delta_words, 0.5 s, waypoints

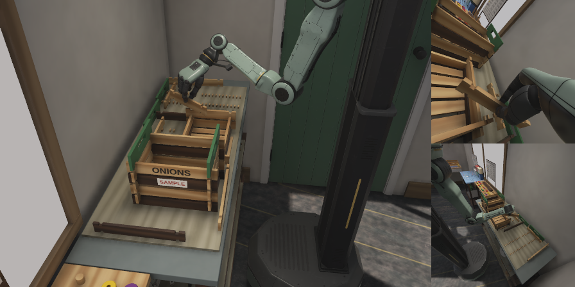R -124 764 1392, -25 97 -1, -74 -20 -64, 0, tips 20 43 148, 22 66 150, 8 53 78, -13 46 71. Base. Camera 948, 0 58 81, 100 1 0

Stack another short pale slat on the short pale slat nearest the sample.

R right 50 down 4 near 196 ccw 32 tipright 2t501515495i502486495m500500500r500500500 B500500500
